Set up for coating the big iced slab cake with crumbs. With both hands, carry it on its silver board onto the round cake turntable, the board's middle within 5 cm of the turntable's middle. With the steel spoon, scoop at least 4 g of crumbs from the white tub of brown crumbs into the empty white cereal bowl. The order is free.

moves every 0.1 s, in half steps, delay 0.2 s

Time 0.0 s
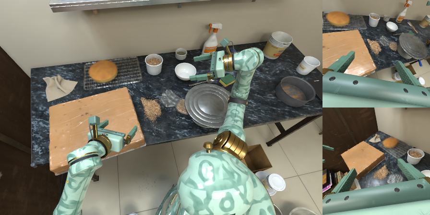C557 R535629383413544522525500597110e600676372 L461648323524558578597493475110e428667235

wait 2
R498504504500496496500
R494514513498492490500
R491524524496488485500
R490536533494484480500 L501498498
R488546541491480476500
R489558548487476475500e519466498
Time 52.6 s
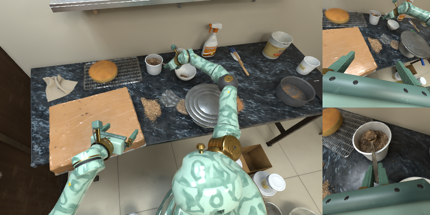C557 R510701462444572540559501581012e582653381 L461655323524558578597493476110e422665229

R513504510514486522500e516522499
R509502509513486524500e512522499
R509502509512486523500e505522498
R509500509512488523500e499520502
R507500508511488520500e490512502
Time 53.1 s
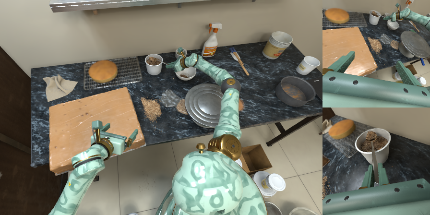C557 R513703465424553538546501589012e587660381 L461655323524558578597493476110e422665229

R506500507510490518500e485508504
R503498503e488504501
R502498501505500504500e499500502
hold
hold
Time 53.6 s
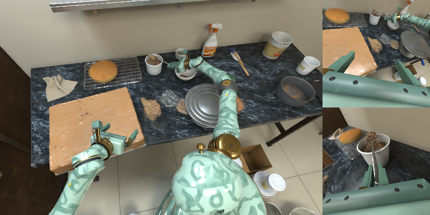C557 R514703467416541536540500592012e585662381 L461655324524558578597493476110e422665229

hold
hold
hold
R512496497500498500500
R526496492
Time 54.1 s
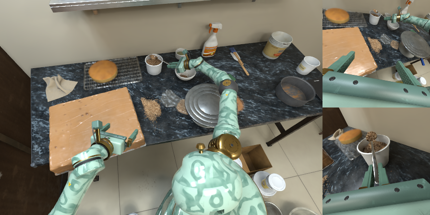C557 R514703467416540537540500592012e585662381 L461655323524558578597493476110e422665229

R544496489500496500500
R558496484e535492490
R568494485498494499500e540492485
R572492482498494499500e543502482
R572498482498494499500
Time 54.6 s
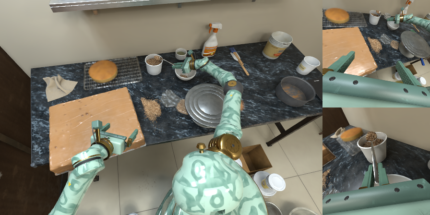C557 R524702465415540535538500593012e591661379 L461654324524558578597493476110e422665229

R572494482500494500500
R575494479500494500500
R574494481500494500500
R574496483501494498500
R574494483501494498500
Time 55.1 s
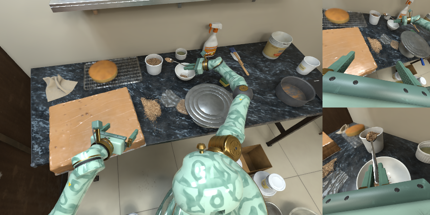C557 R544701460414542529532500595012e602664374 L461655323524558578597493476110e422665229

R574492481498494499500
R573492480498494499500
R572494482499494497500
R571494484500494496500
R559496485496496485500
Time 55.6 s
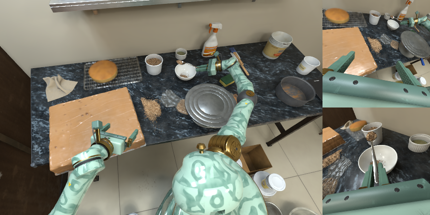C557 R563701455413543525527500596012e609669370 L461655323524558578597493476110e422665229

R543498489493498473500
R523498493496498465500
R510498498501496465500
R501498503515490467500
R497496507529484469500
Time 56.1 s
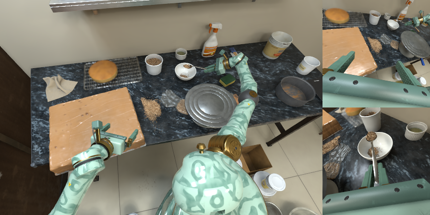C557 R575700453423561520524498597012e610667369 L461655323524558578597493476110e422665229

R496496509538482474500
R494496508540480474500
R495496506538480474500
R495494506538480474500e515520487
R494494508538480474500
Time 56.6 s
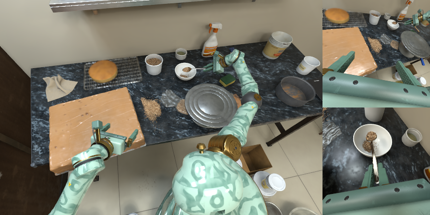C557 R574700455438573530506466594012e613668367 L461655323524558578597493476110e422665229

R496496509538480474500
R494496508538480475500
R495496506538480475500
R495494506534482478500
R496494505528486482500
